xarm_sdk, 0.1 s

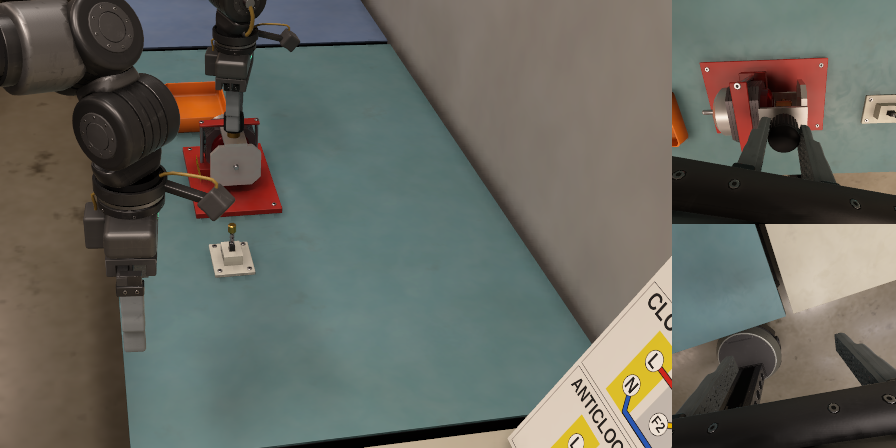R 452 -413 236, 0 0 -100, 0 -100 0, 110. L 580 180 138, 0 0 -100, -17 -99 0, 31. Camera 508 -1218 868, 15 82 -55, 99 -13 7
right.set_servo_cartesian([451.6, -412.8, 236.0, -180.0, 0.0, 0.0])
right.set_gripper_position(850)
left.set_servo_cartesian([579.6, 179.9, 137.7, 179.9, -0.1, -9.6])
left.set_gripper_position(242)

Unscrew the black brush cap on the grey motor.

right.set_servo_cartesian([451.2, -412.4, 236.3, -180.0, 0.0, 0.0])
left.set_servo_cartesian([578.0, 181.3, 137.5, 179.9, -0.1, -1.7])
left.set_gripper_position(350)
